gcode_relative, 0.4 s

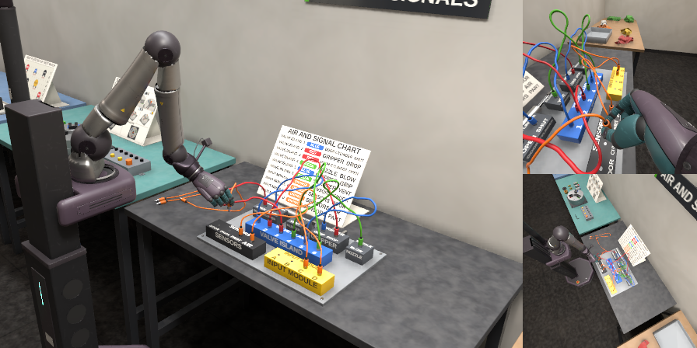R 394 -235 966, 54 -8 -84, -13 -99 1, 1, tips 15 36 124, 16 59 125, 7 45 63, -10 43 56, -22 42 50. Base. Camera -660 -1316 1726, 68 61 -40, 67 -74 2

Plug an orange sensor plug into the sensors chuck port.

G91 G1 X0.8 Y-0.3 Z-46.3 A-0.2 B-0.4 C0.0 S0.0
M100 (thumb) 0.0 -1.6 0.2
M100 (index) -0.9 1.8 0.9
